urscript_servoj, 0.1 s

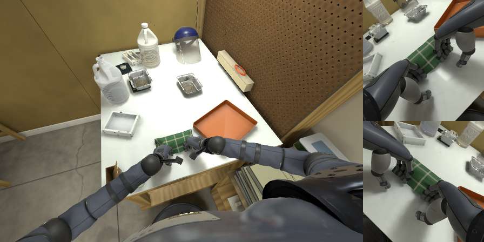R joints 15 46 -59 107 21 -42 49, 398 -135 884, -12 20 -97, 95 31 -5, 34, tips 15 22 124, 21 71 125, 4 71 125, -13 71 122, -28 74 109. L joints 18 20 -67 99 2 -59 63, 394 -34 884, -10 -21 -97, -97 24 5, 34, tips 15 -22 124, 21 -71 125, 4 -71 125, -13 -72 121, -27 -74 109. Torso joints 901. Base. Head -15 55. Camera 120 -19 1601, 55 -15 -82, -26 -97 0
servoj([0.2594, 0.8066, -1.0351, 1.8653, 0.3667, -0.7265, 0.8510]) # right
rq_move(165) # right
set_thumb([0.015, 0.022, 0.124]) # right
set_index([0.021, 0.071, 0.125]) # right
set_middle([0.004, 0.071, 0.125]) # right
set_ring([-0.013, 0.071, 0.122]) # right
set_little([-0.028, 0.074, 0.109]) # right
servoj([0.3215, 0.3551, -1.1656, 1.7318, 0.0415, -1.0228, 1.0928]) # left
rq_move(165) # left
set_thumb([0.015, -0.022, 0.124]) # left
set_index([0.021, -0.071, 0.125]) # left
set_middle([0.004, -0.071, 0.125]) # left
set_ring([-0.013, -0.072, 0.121]) # left
set_little([-0.027, -0.074, 0.109]) # left
set_torso([0.901])
set_base([0.000, 0.000, 0.0000])
set_head([-0.2610, 0.9597])

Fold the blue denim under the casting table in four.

servoj([0.2394, 0.8130, -1.0305, 1.8793, 0.3464, -0.7252, 0.8612]) # right
set_index([0.021, 0.070, 0.125]) # right
set_ring([-0.013, 0.072, 0.122]) # right
servoj([0.3071, 0.3573, -1.1683, 1.7438, 0.0257, -1.0272, 1.0994]) # left
rq_move(164) # left
set_index([0.021, -0.070, 0.125]) # left
set_ring([-0.013, -0.071, 0.121]) # left
set_little([-0.027, -0.073, 0.109]) # left
